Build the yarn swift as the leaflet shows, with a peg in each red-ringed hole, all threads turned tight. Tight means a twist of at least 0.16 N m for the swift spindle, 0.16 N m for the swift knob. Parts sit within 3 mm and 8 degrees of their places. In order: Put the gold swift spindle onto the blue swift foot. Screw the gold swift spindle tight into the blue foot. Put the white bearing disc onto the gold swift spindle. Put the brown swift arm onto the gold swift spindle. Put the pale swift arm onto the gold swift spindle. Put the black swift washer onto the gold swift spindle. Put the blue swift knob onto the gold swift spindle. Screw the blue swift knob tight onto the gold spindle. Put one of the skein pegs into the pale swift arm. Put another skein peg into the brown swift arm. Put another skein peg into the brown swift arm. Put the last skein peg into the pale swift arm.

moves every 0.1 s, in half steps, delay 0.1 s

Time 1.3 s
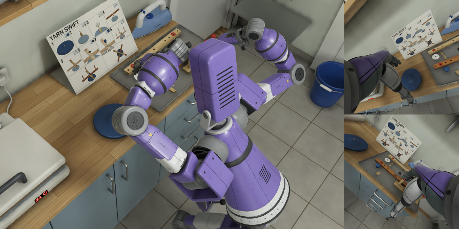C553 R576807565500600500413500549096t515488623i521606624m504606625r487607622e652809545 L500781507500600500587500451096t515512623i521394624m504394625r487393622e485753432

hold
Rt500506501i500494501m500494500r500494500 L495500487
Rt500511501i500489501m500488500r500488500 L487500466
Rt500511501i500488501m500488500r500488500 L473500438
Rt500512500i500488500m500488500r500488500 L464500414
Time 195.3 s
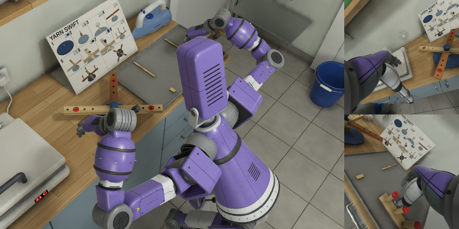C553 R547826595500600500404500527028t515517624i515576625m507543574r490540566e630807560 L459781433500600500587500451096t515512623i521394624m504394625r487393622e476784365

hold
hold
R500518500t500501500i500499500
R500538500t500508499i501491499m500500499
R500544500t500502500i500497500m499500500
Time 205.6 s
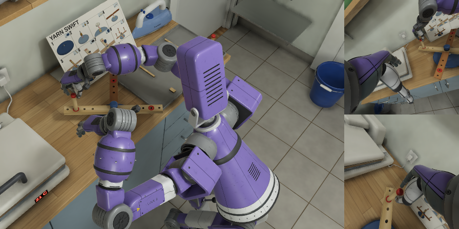C553 R421816506500600500404500527017t516524624i515569626m506544565r490542558e513780531 L459781433500600500587500451096t515512623i521394624m504394625r487393622e476784365

Rm500500506r500499504
Rr500499503
Rr500499502
hold
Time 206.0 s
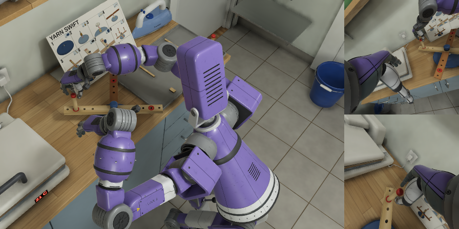C553 R421816506500600500404500527021t516522624i515572626m506543574r490540565e513780531 L459781433500600500587500451096t515512623i521394624m504394625r487393622e476784365

hold
hold
R502478501
R505454504
R519440515
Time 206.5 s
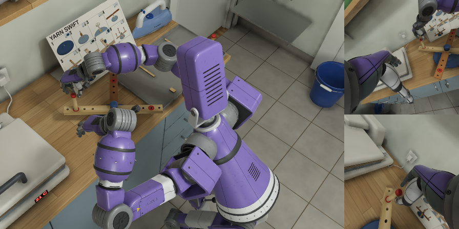C553 R422813506500600500404500527021t516522624i515572626m506544574r490540566e513780531 L459781433500600500587500451096t515512623i521394624m504394625r487393622e476784365

R540442529e532462532
R564458548
R584478562
R592494568
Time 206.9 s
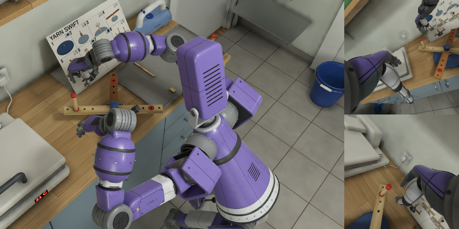C553 R431803514500600500404500527021t516522624i515572626m506544574r490540566e520773537 L459781432500600500587500451096t515512623i521394624m504394625r487393622e476784365

R591502570
R591506570e585506580
R594508569e589506571
R594508569e592510563
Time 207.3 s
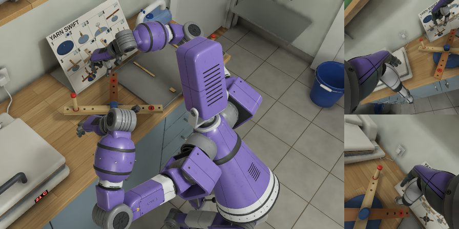C553 R451803528499600500404499527021t516522624i515572626m506544574r490540566e536774556 L459781433500600500587500451096t515512623i521394624m504394625r487393622e476784365

R592510568
R591508570
R591510570
R593508571
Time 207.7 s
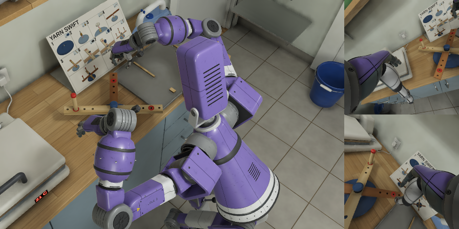C553 R470805542499600500404499527021t516522624i515572626m506544574r490540566e556777569 L459781433500600500587500451096t515512623i521394624m504394625r487393622e476784365

R592508568
R592508568e604526518
R592508568
R592506568
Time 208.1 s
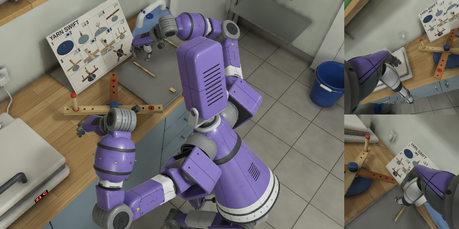C553 R489807557499600500404499527021t516522624i515572626m506544574r490540566e577784575 L459782433500600500587500451096t515512623i521394624m504394625r487393622e476784365

R591506570
R590508569
R591508570
R590508567
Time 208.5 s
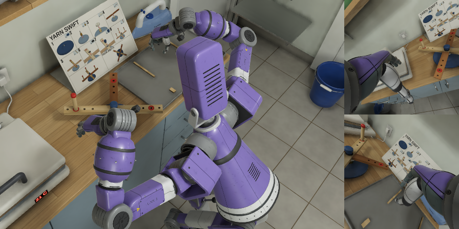C553 R509808572499600500404500527021t516522624i515572626m506544574r490540566e597791575 L459781433500600500587500451096t515512623i521394624m504394625r487393622e476784365

R590508567
R592508568
R592506568
R590508567
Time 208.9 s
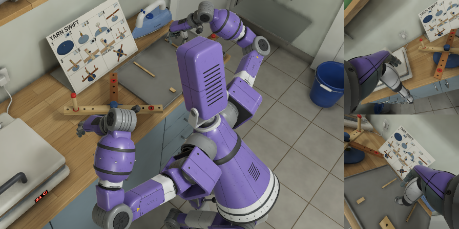C553 R526810584500600500404500527021t516522624i515572626m506544574r490540566e613798570 L459781433500600500587500451096t515512623i521394624m504394625r487393622e476784365

R590510567
R589516566e536526479 Le501500498
R587526565
R570542554
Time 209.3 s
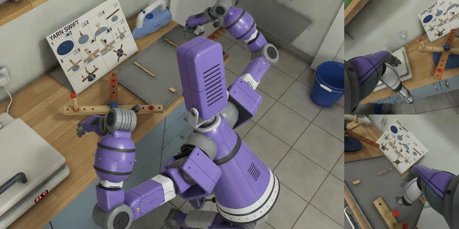C553 R545812598500600500404500527021t516522624i515572626m506544574r490540566e624803565 L459781433500600500587500451096t515512623i521394624m504394625r487393622e476784365

R553558539
R528558521
R509548509
R500528500
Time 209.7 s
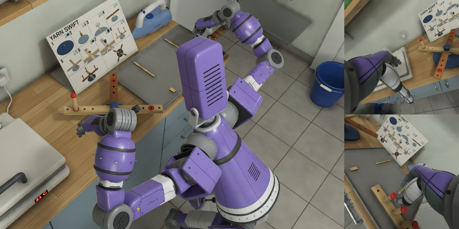C553 R557822607500600500404500527021t516522624i515572626m506544574r490540566e630807560 L459781433500600500587500451096t515512623i521394624m504394625r487393622e476784365

hold
hold
hold
hold
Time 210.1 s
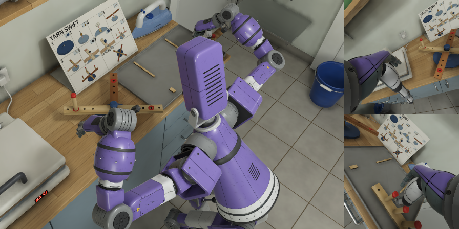C553 R557826607500600500404500527021t516522624i515572626m506544574r490540566e631808559 L459781433500600500587500451096t515512623i521394624m504394625r487393622e476784365

hold
R497518501
R497538501
R497544501
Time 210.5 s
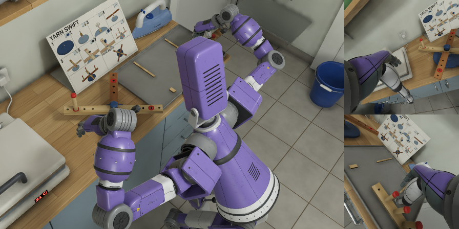C553 R556828607500600500404500527021t516522624i515572626m506544574r490540566e631808559 L459781433500600500587500451096t515512623i521394624m504394625r487393622e476784365

R500538500e509512491
R500522500
hold
hold
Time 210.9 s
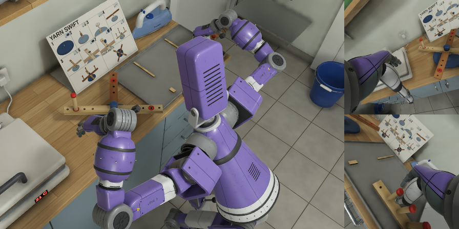C553 R556835607500600500404500527021t516522624i515572626m506544574r490540566e633810558 L459781433500600500587500451096t515512623i521394624m504394625r487393622e476784365

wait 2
Rt500504500i500494500
hold
Ri500494500
Rt499503501i500494500
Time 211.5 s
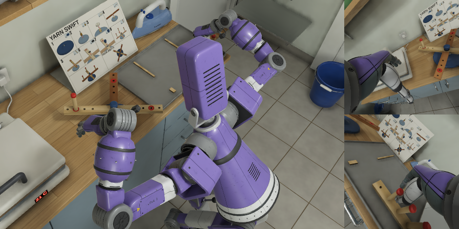C553 R556835607500600500404500527015t516525624i515567626m507544574r490540566e633810558 L459781433500600500587500451096t515512623i521394624m504394625r487393622e476784365

Rt499503501i500494500
Rt499504500i500494500
Rt500506500i501494500
Rt501505499i501496499
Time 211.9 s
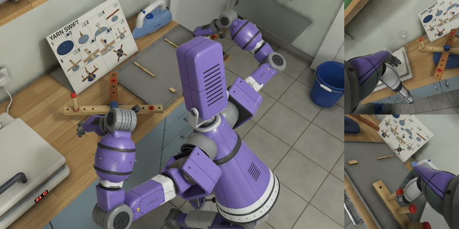C553 R556835607500600500404500527010t515527625i515562626m507544574r490540566e633810558 L459781433500600500587500451096t515512623i521394624m504394625r487393622e476784365

Rt501509498i501491497m500500498r500501498
Rt501514496i502486495m500500497r500500497
Rt501514496m500500497r500500497
Rt501515496i502485495m500500497r500500497
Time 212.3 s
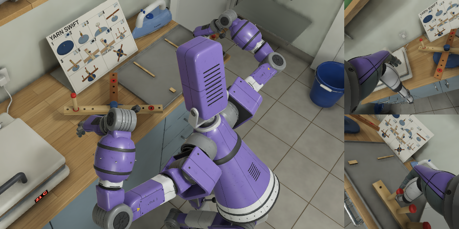C553 R556835607500600500404500527008t515529625i516561626m507544572r490540564e633810558 L459781433500600500587500451096t515512623i521394624m504394625r487393622e476784365

Rm500500497r500500497
Rm500500497r500500497
hold
Rm500500497r500501497
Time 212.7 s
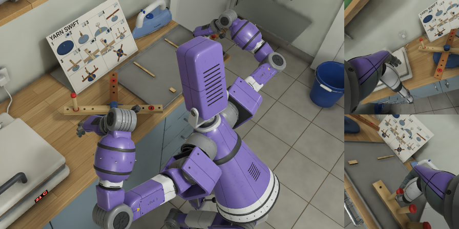C553 R556835607500600500404500527008t515529625i515561626m507544568r490540560e633810558 L459781433500600500587500451096t515512623i521394624m504394625r487393622e476784365

hold
hold
R500476500m500500497r500501498
R498452499
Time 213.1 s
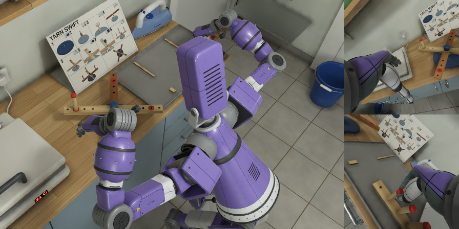C553 R556835607500600500404500527008t515529625i515561626m507544566r490541557e633810558 L459781433500600500587500451096t515512623i521394624m504394625r487393622e476784365

R484434491
R465430480
R439440464
R420454453
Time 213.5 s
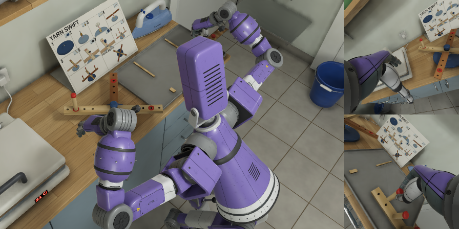C553 R551821604500600500404500527008t515529625i515561626m507544563r490542556e629807561 L459781433500600500587500451096t515512623i521394624m504394625r487393622e476784365

R409470448
R403478443
R405484444
R404484441
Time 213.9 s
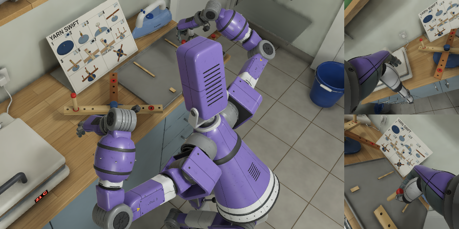C553 R532815593501600500404501527008t515529625i515561626m507544563r490542556e620801567 L459781433500600500587500451096t515512623i521394624m504394625r487393622e476784365

R403486443
R405488444
R405486444e426466519
R403484443e418460516
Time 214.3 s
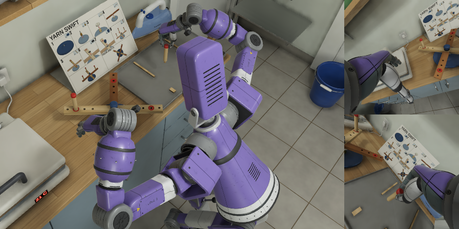C553 R512812581501600500404501527008t515529625i515561626m507544563r490542556e605796573 L459781433500600500587500451096t515512623i521394624m504394625r487393622e476784365

R403482443e416460511
R403486443
R405486444
R406486445
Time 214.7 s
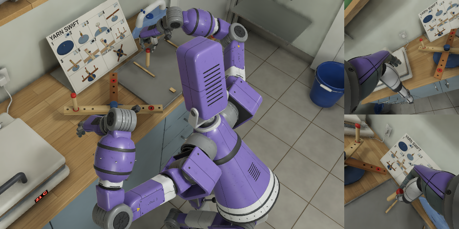C553 R494809571501600500404501527008t515529625i515561626m507544563r490542556e587788576 L459781433500600500587500451096t515512623i521394624m504394625r487393622e476784365

R405486444
R406486445e409468479
R408488445e409470472
R412490447e415476468
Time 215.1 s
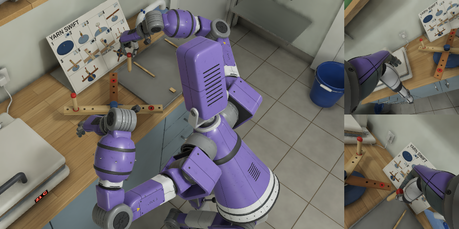C553 R472806557501600500404501527008t515529625i515561626m507544563r490542556e566781573 L459781433500600500587500451096t515512623i521394624m504394625r487393622e476784365

R428502456
R450512471
R473524486
R494528495
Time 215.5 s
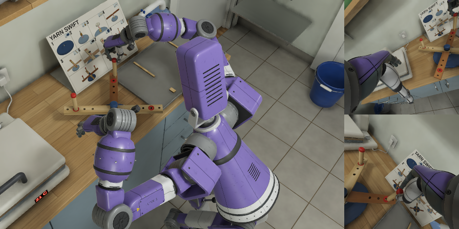C553 R458807549501600500404501527008t515529625i515561626m507544563r490542556e551778567 L459782433500600500587500451096t515512623i521394624m504394625r487393622e476784365

R501520498
hold
R500500500
hold
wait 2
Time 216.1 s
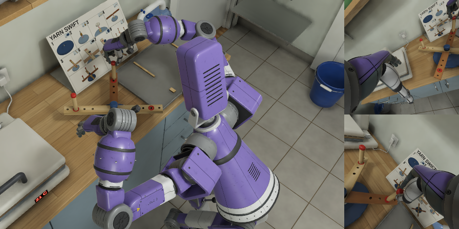C553 R458810549500600500404500527008t515529625i515561626m507544563r490542556e551780567 L459781433500600500587500451096t515512623i521394624m504394625r487393622e476784365

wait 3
R499502502
R497506503
R495510502
R495510502
R497510501
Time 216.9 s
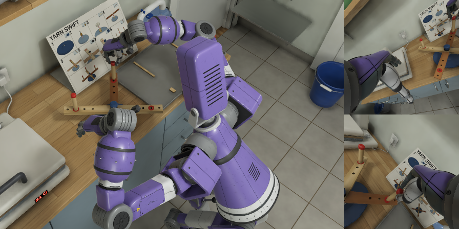C553 R457811549500600500404500527008t515529625i515561626m507544563r490542556e550781567 L459781433500600500587500451096t515512623i521394624m504394625r487393622e476784365

R500510500
R500512500
R500512500
R500512500
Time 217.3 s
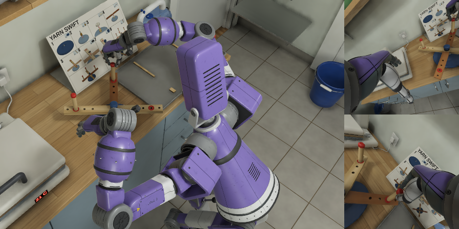C553 R457813549500600500404500527008t515529625i515561626m507544563r490542556e550782568 L459781433500600500587500451096t515512623i521394624m504394625r487393622e476784365

R500510500
R500510500
R500508500
R500506500
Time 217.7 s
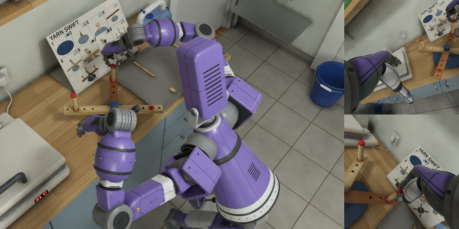C553 R457815549500600500404500527008t515529625i515561626m507544563r490542556e550783568 L459781433500600500587500451096t515512623i521394624m504394625r487393622e476784365

hold
hold
hold
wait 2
Rt500508498i501492498r500501500
